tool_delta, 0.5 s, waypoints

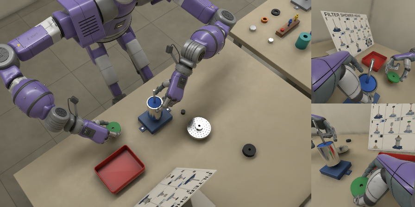R -188 1092 586, 42 76 49, 76 0 -65, 33, tips 15 13 124, 15 78 126, 6 44 66, -10 41 59. L -13 1005 653, -64 77 -5, -8 0 100, 42, tips 15 -7 125, 15 -86 125, 6 -43 74, -10 -40 66. Base. Camera 1142, -2 84 54, 100 2 0

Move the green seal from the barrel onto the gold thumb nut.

R484499517500500500485t500506500i500495500m500500500r500500500 L499500512t500500500i500500500m500500500r500500500 B500500500
